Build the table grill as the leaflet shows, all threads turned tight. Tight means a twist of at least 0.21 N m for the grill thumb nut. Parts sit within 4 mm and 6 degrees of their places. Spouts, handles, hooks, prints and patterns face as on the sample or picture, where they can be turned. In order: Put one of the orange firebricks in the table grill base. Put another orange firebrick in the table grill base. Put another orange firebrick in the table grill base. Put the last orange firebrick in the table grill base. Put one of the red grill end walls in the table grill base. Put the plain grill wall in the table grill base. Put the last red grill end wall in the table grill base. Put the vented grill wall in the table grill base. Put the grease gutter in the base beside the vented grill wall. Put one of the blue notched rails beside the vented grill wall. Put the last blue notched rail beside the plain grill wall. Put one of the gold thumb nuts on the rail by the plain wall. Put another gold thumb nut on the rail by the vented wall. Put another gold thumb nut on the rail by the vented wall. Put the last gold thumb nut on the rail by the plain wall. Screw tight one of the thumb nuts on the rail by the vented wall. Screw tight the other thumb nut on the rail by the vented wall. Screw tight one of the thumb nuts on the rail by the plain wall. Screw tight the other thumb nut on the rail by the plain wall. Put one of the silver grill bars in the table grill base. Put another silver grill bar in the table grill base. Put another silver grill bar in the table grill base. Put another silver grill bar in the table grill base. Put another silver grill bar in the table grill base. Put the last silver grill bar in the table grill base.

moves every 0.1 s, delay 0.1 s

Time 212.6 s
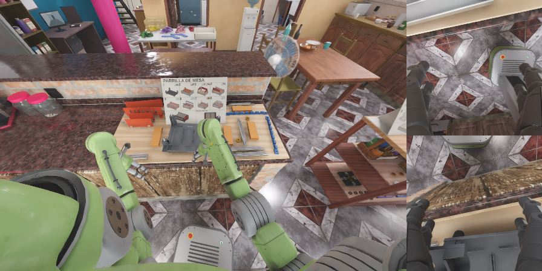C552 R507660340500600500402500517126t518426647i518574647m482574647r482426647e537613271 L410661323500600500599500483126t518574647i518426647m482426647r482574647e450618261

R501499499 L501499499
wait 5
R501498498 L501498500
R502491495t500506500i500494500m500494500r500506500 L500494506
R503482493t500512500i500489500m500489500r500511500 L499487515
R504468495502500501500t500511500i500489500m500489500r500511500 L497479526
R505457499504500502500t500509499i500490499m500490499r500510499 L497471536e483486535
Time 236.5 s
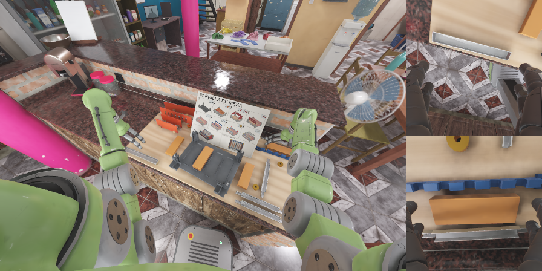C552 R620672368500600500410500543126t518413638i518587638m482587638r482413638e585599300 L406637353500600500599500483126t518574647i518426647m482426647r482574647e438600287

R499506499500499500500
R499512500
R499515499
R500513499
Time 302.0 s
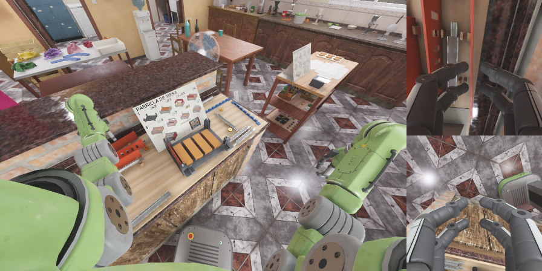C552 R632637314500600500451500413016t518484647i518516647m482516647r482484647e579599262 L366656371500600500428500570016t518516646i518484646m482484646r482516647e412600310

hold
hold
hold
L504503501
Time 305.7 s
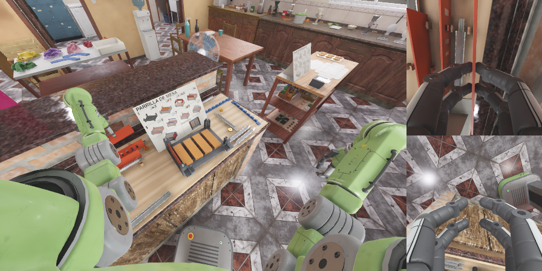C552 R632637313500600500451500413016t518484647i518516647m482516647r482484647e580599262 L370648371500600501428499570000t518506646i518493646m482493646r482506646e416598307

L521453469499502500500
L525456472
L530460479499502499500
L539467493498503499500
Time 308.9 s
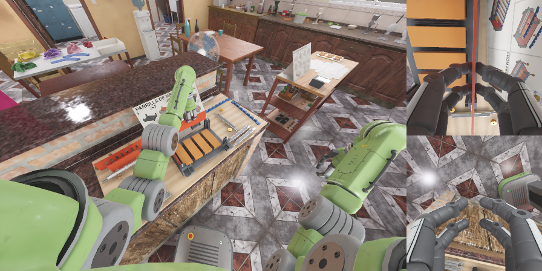C552 R631638313500600500451500413016t518484647i518516647m482516647r482484647e579599262 L480635392498600499442500582000t518506646i518493646m482493646r482506646e467586317

L498497498
L497497498
hold
hold
hold
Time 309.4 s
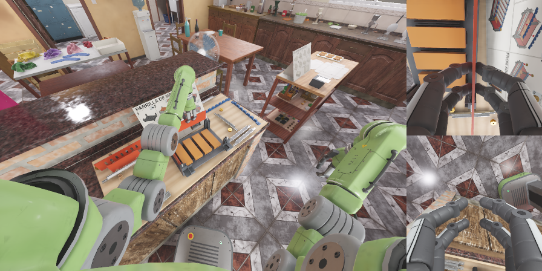C552 R631638313500600500451500413016t518484647i518516647m482516647r482484647e579599262 L480635392498600499442500582000t518506646i518493646m482493646r482506646e466586317

L499500497499500501500
L498503496498500501500
L499503496
L500502498
L500502499
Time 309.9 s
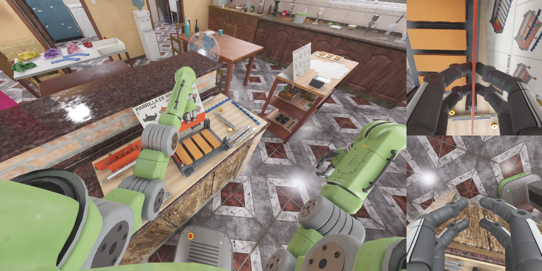C552 R631638313500600500451500413016t518484647i518516647m482516647r482484647e579599262 L479637391498600497442501582000t518506646i518493646m482493646r482506646e466586318

L500502499
L500502498t500476484r500465476
L499503498
L498504497501500499500
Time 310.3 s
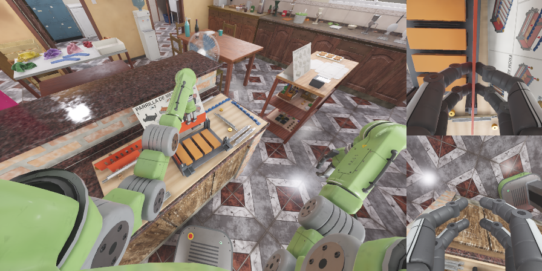C552 R631638313500600500451500413016t518484647i518516647m482516647r482484647e579599262 L480639392498600497442501582000t518506646i518493646m482493646r482506646e467587318

L497505497
L497503497501500499500
hold
hold
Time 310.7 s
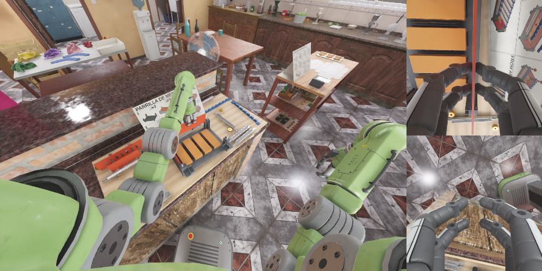C552 R631638313500600500451500413016t518484647i518516647m482516647r482484647e578599262 L479641391499600498442501582000t518506645i518493646m482493646r482506646e466590317

hold
L499504498
L499511498
L498519498
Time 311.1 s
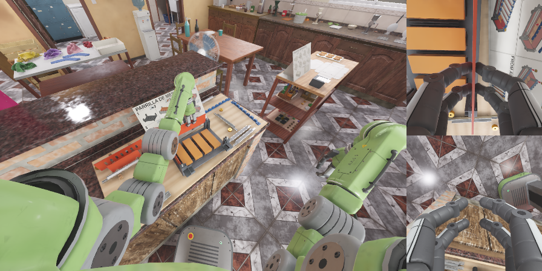C552 R631638313500600500451500413016t518484647i518516647m482516647r482484647e578599262 L479643391499600499442500582000t518506645i518493646m482493646r482506646e466590316

L498522499
L498523498499500500500
L499521498
L499516498
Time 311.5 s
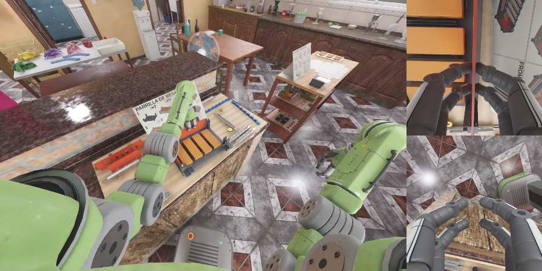C552 R631638313500600500451500413016t518484647i518516647m482516647r482484647e578599262 L479653391499600498442502582000t518506645i518493646m482493646r482506646e466595316

L498510498
L498504498
hold
hold
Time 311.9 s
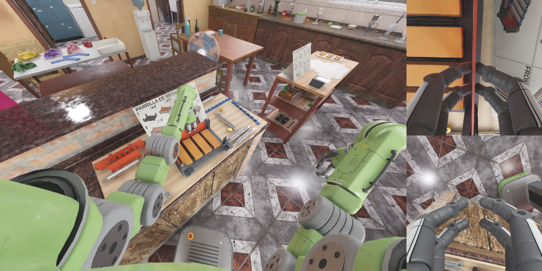C552 R631638313500600500451500413016t518484647i518516647m482516647r482484647e578599262 L479657391499600498442501582000t518506645i518493646m482493646r482506646e466598316

L499500498500500500500t500487493i500520490m500520489r500481490
Lt500499500i500501500m500501500r500499500
Lt500501500i500499500m500499500r500501500
Lt500501500i500499500m500499500r500501500
Lt500501499i500499499m500499499r500501499
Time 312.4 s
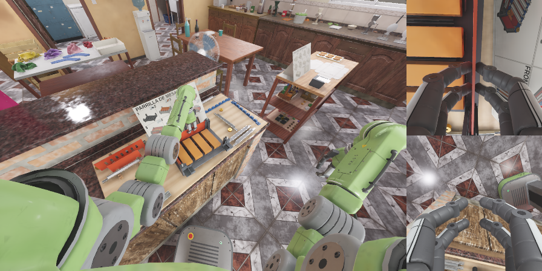C552 R631638314500600500451500413016t518484647i518516647m482516647r482484647e579599262 L479657392500600498442501582001t518508646i518491647m482491647r482508647e466598317

Lt500502499i500498499m500498499r500502499
Lt500507500i500494500m500493500r500508500
Lt500507500r500508500
Lt500505501m500496501r500505501
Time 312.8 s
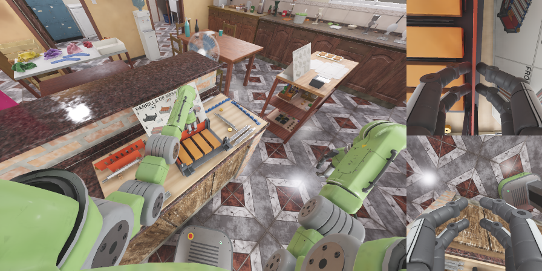C552 R631638314500600500451500413016t518484647i518516647m482516647r482484647e579599262 L479657392499600498442501582007t518511646i518488646m482488646r482511646e466598317

L499499499
L499495499
L499487499
Re501499501 L498478499e500495503
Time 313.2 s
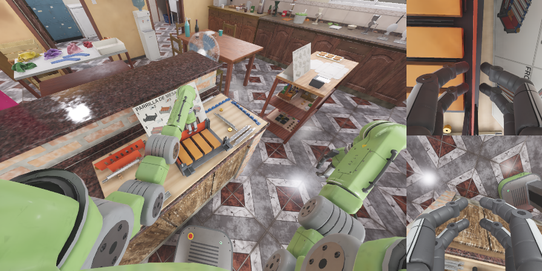C552 R631638314500600500451500413016t518484647i518516647m482516647r482484647e579599262 L479657392499600498442501582016t518516646i518484647m482484647r482516647e466598317

L496472498
L488470493500499500500
L475471487
L463478481500499500500
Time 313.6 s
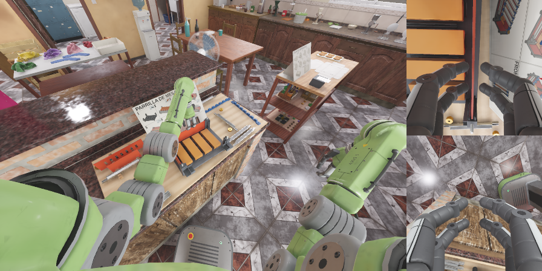C552 R631637313500600500451500413016t518484647i518516647m482516647r482484647e578599262 L477646391499600498442501581016t518516646i518484647m482484647r482516647e465594316

L456486477500499500500
L451494475500498500500
L450499475
L450502475499499500500
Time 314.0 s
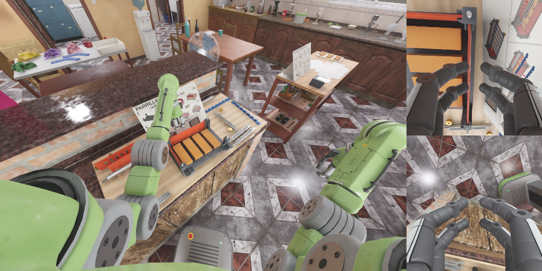C552 R631637314500600500451500413016t518484647i518516647m482516647r482484647e579599262 L463639384500600499441500581016t518516646i518484647m482484647r482516647e457595308

L451504475499499500500
L451505475
L451506474500499500500
L451506474
